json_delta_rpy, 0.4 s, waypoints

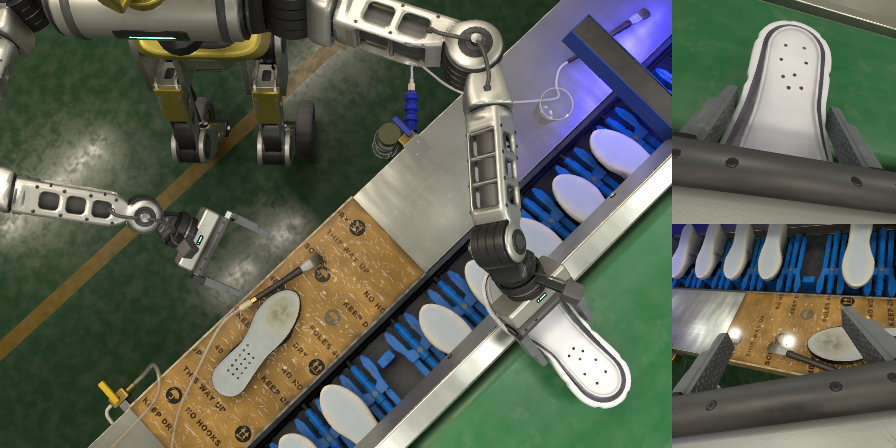R 462 139 225, 36 81 -46, 91 -41 0, 110. L 566 653 395, 62 61 -49, 70 -71 1, 88. Camera 488 305 1274, -10 -1 -100, -3 100 0

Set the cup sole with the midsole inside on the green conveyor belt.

{"right": {"position": {"x": -0.2, "y": 0.3, "z": -0.4}}, "left": {"position": {"x": 41.8, "y": 57.8, "z": -20.8}, "rotation": {"roll": -0.3, "pitch": 0.2, "yaw": 0.1}, "grip": 0.71}}
